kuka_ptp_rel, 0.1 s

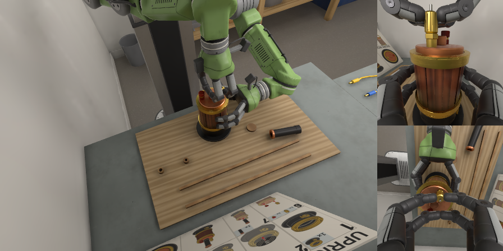R joints -26 -3 87 21 49 -133 69, 504 7 184, 1 0 -100, 99 10 1, 9, tips 19 -12 130, 18 13 131, -18 6 129, -18 -6 129. L joints 7 4 39 22 125 -118 14, 490 -1 100, -1 -100 -4, -100 1 0, 79, tips 18 45 146, 18 -50 147, -18 -50 146, -18 45 146. Torso joints 803. Base. Camera 880 -155 620, -58 10 -81, 35 93 -13

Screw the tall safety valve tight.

R: PTP_REL {A1 -0.19, A2 -0.48, A3 0.20, A4 0.62, A5 0.41, A6 -0.63, A7 6.48}
R: GRIP(0.0)
L: PTP_REL {A1 -0.01, A2 -0.26, A3 0.32, A4 0.16, A5 0.03, A6 -0.01, A7 0.22}
L: GRIP(64.1)
SET_torso({t1 -1.0})
